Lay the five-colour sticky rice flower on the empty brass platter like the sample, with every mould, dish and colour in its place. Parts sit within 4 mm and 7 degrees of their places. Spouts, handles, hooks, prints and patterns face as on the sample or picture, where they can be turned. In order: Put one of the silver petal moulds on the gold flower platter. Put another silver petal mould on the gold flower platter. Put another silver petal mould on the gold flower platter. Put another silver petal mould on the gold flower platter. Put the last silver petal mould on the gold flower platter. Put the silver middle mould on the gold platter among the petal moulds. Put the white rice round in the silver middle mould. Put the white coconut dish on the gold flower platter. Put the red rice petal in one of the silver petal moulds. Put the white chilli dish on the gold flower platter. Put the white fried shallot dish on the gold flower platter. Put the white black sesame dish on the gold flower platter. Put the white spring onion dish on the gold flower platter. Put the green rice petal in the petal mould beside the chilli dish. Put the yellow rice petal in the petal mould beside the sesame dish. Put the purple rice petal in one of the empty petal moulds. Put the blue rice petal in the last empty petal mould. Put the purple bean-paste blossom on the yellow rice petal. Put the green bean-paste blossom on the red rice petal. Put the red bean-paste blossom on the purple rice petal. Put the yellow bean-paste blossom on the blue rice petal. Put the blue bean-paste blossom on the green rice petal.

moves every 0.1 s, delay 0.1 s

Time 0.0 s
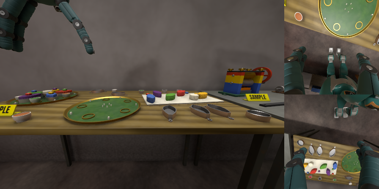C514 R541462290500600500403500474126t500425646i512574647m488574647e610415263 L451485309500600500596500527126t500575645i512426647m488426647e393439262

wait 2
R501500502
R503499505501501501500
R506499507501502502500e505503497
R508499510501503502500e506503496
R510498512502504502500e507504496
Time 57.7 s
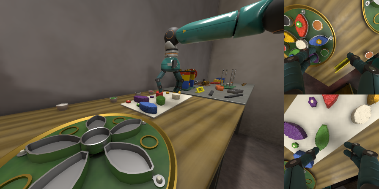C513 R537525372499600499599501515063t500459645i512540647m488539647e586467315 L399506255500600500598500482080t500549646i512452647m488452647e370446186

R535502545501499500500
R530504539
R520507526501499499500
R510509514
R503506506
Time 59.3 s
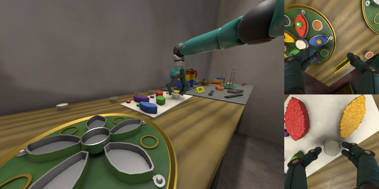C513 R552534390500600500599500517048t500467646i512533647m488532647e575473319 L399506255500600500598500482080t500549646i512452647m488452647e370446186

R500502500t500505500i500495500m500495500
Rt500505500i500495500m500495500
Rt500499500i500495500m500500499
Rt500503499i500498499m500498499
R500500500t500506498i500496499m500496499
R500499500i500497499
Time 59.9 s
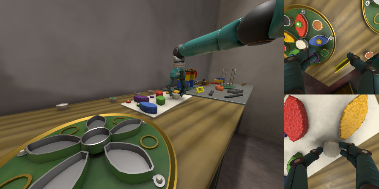C513 R552535390500600500599500517041t500470645i512528647m488529646e575473319 L399506255500600500598500482080t500549646i512452647m488452647e370446186

R500496500
R500490499
R497484497i500496499m500496499
R489477487
R480473474
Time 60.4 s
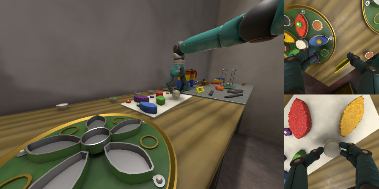C513 R550529387500600500599500517039t500472645i512527646m488528646e578470318 L399506255500600500598500482080t500549646i512452647m488452647e370446186

R471478461
R463488453500501500500e521491492
R459496449e513493495
R459499448e505495498
R459500448
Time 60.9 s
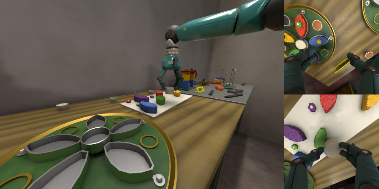C513 R530522363500600501599499516038t500472645i512527646m488528646e587465315 L398506255500600500598500482080t500549646i512452647m488452647e370446186

R458500448499501500500
R458501448
R458500448
R459500448
R459500449
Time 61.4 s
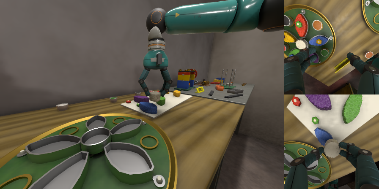C513 R508523335500600501599500515038t500472645i512527646m488527646e580466317 L399506255500600500598500482080t500549646i512452647m488452647e370446186

R459500449499501500500e467498508
R459500449
R459500448
R459501449
R463503454500501500500i500496499
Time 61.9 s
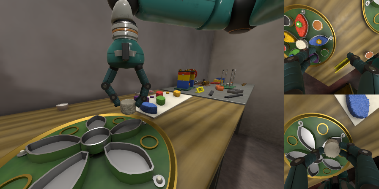C513 R485523308500600500599500514037t500472645i512527646m488527646e559465321 L399506255500600500598500482080t500549646i512452647m488452647e370446186

R469505461m500497500
R479507474
R488508486i500497500
R495506495t500503500i500498500m500498500
R499503499
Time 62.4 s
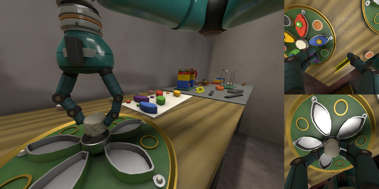C513 R475526295501600500599499514037t500472645i512527646m488527646e545467320 L399506255500600500598500482080t500549646i512452647m488452647e370446186

R500501500
Ri500497499
hold
hold
R500503500
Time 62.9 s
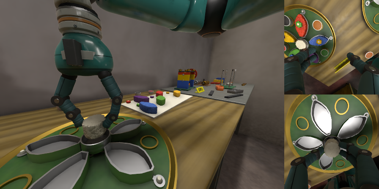C513 R475527295500600500599500514037t500472645i512526646m488527646e545468320 L399506255500600500598500482080t500549646i512452647m488452647e370446186

R499506500500501500500
R499508500
R499509501
R500508501
R500506500
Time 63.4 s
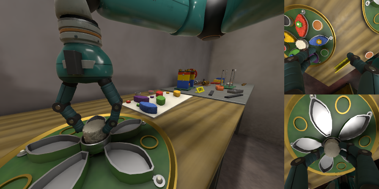C513 R475531295500600500599500513037t500472645i512526646m488527646e545470320 L399506255500600500598500482080t500549646i512452647m488452647e370446186

hold
R500502500
hold
hold
hold
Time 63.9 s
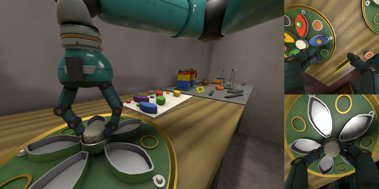C513 R475532295500600500599500513037t500472645i512526646m488527646e545471320 L399506255500600500598500482080t500549646i512452647m488452647e370446186

Rt500502500i500499500m500499500 L500501506500496500500t500494500i500505500m500505500
R500500500t500499500i500500501m500499500 L501503514500492500500
R500501500t500498500i500502500m500502500 L503505526500484500500
Rt500497500i500503500m500503500 L504507537500476500500i500505500m500505500
R500499500t500496500i500504500m500505500 L506510548500469500500t500496500i500505500m500505500
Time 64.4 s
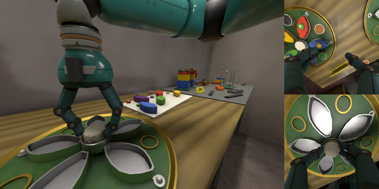C513 R475532295500600500599500513041t500470646i512528647m488528647e545471320 L400508265500600500600500505070t500544646i512457647m488457647e367447198

R501496500t500492500i500508500m500508500 L507511556501465500500t500501500i500500499m500501500
R502491500t500485500i500516500m500515500 L507512559501463500500t500496500i500503500m500503500
R507487501t500484500i500517500m500516500 L507511559501462500500e504512559
R520482503 L507511558501461500500t500496500i500504500m500503500e509509555
R536479506m500507500 L508511559501461501500t500499500i500501500m500501500
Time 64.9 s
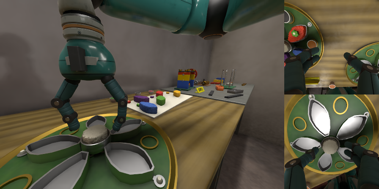C513 R479526296500600500599500513074t500454646i512545647m488545647e549468321 L403515296501600500574500567062t500540646i512461647m488461647e367454230

R550479508t500497500e552484500 L508512559501462501500
R557479509 L508512559501462500500
R560481509500500500500 L507511558501462500500
R561482509 L507512558501462500500
R562482510 L507513558500462500500
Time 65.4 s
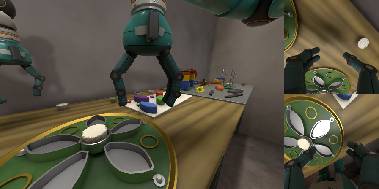C513 R508515300499600500599501513079t500451646i512547647m488548647e582460316 L408521328501600500513500599061t500540646i512462646m488462647e380460258

R561482510e566483467 L507514557500463501500
R561482509 L506515550501468501500
R560482509 L505516540501474500500
R555486508 L502516524501483500500
R547491507 L500513512501492501500
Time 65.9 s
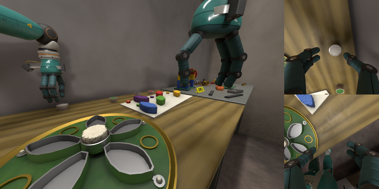C513 R540506305499600500599501513079t500451646i512547647m488548647e615452293 L411530351500600499461501592061t500540646i512462646m488462647e399467277

R533498505 L498507505
R519503503500500499500 L499503502
R508504502
hold
hold
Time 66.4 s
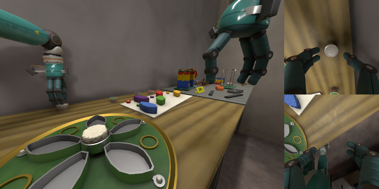C513 R550506307500600500599500513079t500451646i512547647m488548647e622450284 L411532352500600500459500591061t500540646i512462646m488462647e401468278

hold
L499504500t500495500i500505500m500505500
L499508500
L499512500t500495500i500505500m500505500
L499513500500499499500t500495500i500505500m500505500
L499512500t500495500i500505500m500505500
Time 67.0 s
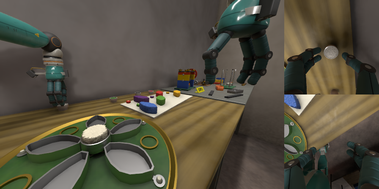C513 R550506307500600500599500513079t500451646i512547647m488548647e622450284 L410535352500600500459500591052t500535646i512466647m488466647e401471278

L500508500500500500500t500495500i500505500m500505500
L500504500t500495500i500505500m500505500
L500502500t500495500i500505500m500506500
Lt500495500i500505500m500505500
Lt500494500i500505500m500506500
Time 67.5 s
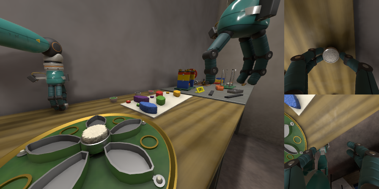C513 R550506307500600500599500513079t500451646i512547647m488548647e622450284 L410538352500600500459500591038t500528646i512473647m488473647e401472278

L501499500t500500499i500505500m500500499
L501496500t500497499i500501500m500503499
L500491499t500493498i500503499m500505499
L501483498t500490498i500504499m500507499
L508472491t500492498m500506499
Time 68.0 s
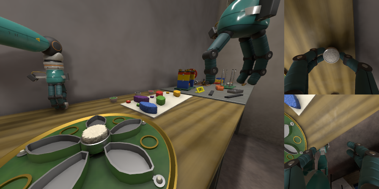C513 R550506307500600500599500513079t500451646i512547647m488548647e622450284 L410536352500600500459500591036t500527646i512475647m488474647e400470278

L516463483
L527469471
L536479461t500492498i500506498m500507498
L542491454m500508498e481486482
L544496452500499500500t500491498i500507498
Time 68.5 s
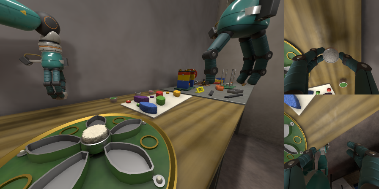C513 R550506307500600500599500513079t500451646i512547647m488548647e622450284 L423522338500600501459500591035t500526646i512475647m488474647e390460269

L546500451
L546501452t500491497
L546501452499500500500
L546501451
L546500451e510494508
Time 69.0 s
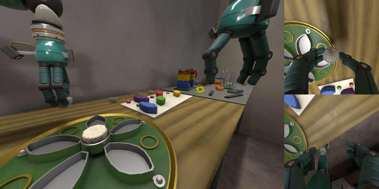C513 R550506307500600500599500513079t500451646i512547647m488548647e622450284 L448522311500600501458499591034t500526645i512475646m488474647e388458267

L546500452e515492512
L546500452500499500500
L546501452
L546503453
L544508454
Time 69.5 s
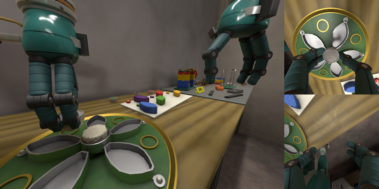C513 R550506307500600500599500513079t500451646i512547647m488548647e622450284 L472522285499600501458499591034t500526645i512475646m488474647e401455277

L537517461
L529527470
L517527483
L507520493500500499500e509511505
L501511499
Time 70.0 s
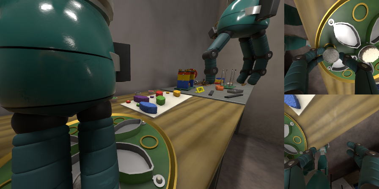C513 R550506307500600500599500513079t500451646i512547647m488548647e621450284 L487532269499600500458500591034t500526645i512475646m488474647e416461285

hold
L500501500
hold
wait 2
L499502499
L499504498
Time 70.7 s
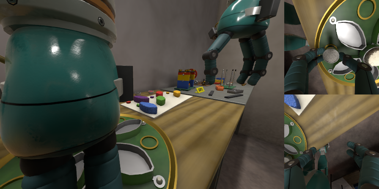C513 R550506307500600500599500513079t500451646i512547647m488548647e622450284 L488535268500600500458500591034t500526645i512475646m488474647e416462285

L500506499
L500506500
L500504500
L500502500
L500501500
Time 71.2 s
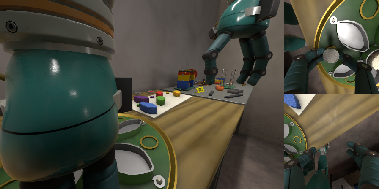C513 R550506307500600500599500513079t500451646i512547647m488548647e622450284 L487537268500600500458500591034t500526645i512475646m488474647e416464285

hold
hold
L500501500t500496499i500503499m500504499
L500502500t500501500i500501500m500501500
Lt500501500i500498500m500498500
L500501500t500502500i500497500m500497500
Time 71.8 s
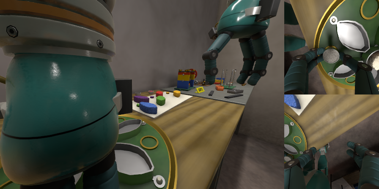C513 R550506307500600500599500513079t500451646i512547647m488548647e622450284 L487538268500600500458500591036t500527645i512475646m488474647e416464285

L500499500t500503500i500496500m500495500
L500497500t500508500i500492500m500492500
L500493500t500515500i500485500m500485500
L500489500i500486500
L500480500m500491500
